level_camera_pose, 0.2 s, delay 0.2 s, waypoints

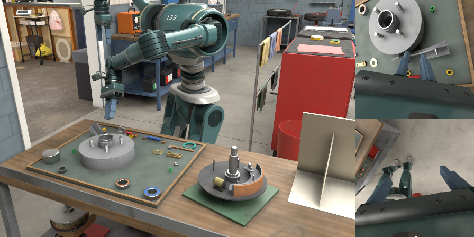R -358 256 1597, 0 100 0, -51 0 86, 110. L -264 474 1155, -7 84 -54, -63 38 68, 24. Base. Camera 1444, 0 39 92, 100 0 0
R411564649500600500449500586110 L434618539493584446437538568024 B500500500

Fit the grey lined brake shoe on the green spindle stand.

L419623553504556417430561538024
